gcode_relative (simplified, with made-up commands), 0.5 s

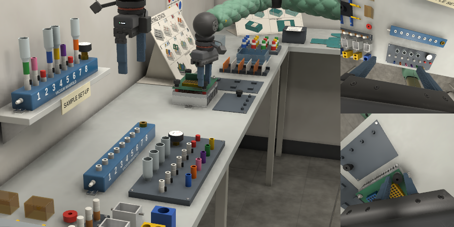R 682 -112 93, 0 0 -100, 32 95 0, 34. L 693 556 328, 0 0 -100, 0 -100 0, 110. Base. Camera 195 1803 678, 29 -90 -34, -95 -31 0

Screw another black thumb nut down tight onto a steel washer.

T1 G91 G1 X-0.5 Y0.4 Z-0.1 A0.0 B-0.2 C58.9 S34.0
